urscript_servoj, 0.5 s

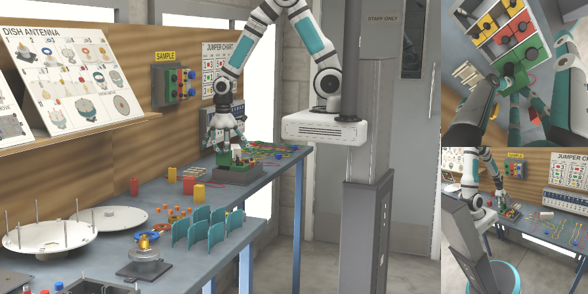R joints -16 21 129 -3 30 -78, 444 103 125, 0 -3 -100, -11 99 -3, 15, tips 0 -15 147, 98 -32 141, 9 13 146, -9 12 147, -97 -31 141. Torso joints 778. Base. Camera -515 1938 540, 46 -87 -19, -88 -47 0
servoj([-0.2758, 0.3716, 2.2552, -0.0501, 0.5208, -1.3587])
rq_move(231)
set_thumb([0.000, -0.015, 0.147])
set_index([0.098, -0.032, 0.141])
set_middle([0.009, 0.013, 0.146])
set_ring([-0.009, 0.012, 0.147])
set_little([-0.097, -0.031, 0.141])
set_torso([0.778])
set_base([0.000, 0.000, 0.0000])

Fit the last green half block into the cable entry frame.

servoj([-0.2766, 0.4487, 2.2487, -0.0582, 0.4498, -1.3487])
rq_move(254)
set_thumb([0.000, -0.009, 0.144])
set_middle([0.010, 0.011, 0.146])
set_ring([-0.008, 0.008, 0.146])
